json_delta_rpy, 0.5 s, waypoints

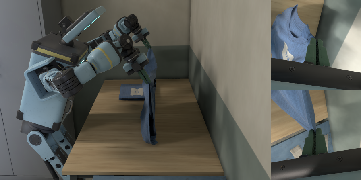R 529 -333 401, 53 0 -85, 85 -2 53, 3. L 543 298 426, 56 -1 -83, 83 -2 56, 3. Base. Camera 529 -1630 831, -4 94 -34, 100 3 -3

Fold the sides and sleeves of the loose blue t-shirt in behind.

{"right": {"position": {"x": 7.8, "y": -5.1, "z": 53.7}, "rotation": {"roll": -0.2, "pitch": -0.4, "yaw": -0.1}, "grip": 0.01}, "left": {"position": {"x": 5.6, "y": -0.2, "z": 47.8}, "rotation": {"roll": 0.0, "pitch": -4.4, "yaw": 0.0}}, "base": {"forward": -0.6, "left": 0.4, "turn_left": 0.0}}
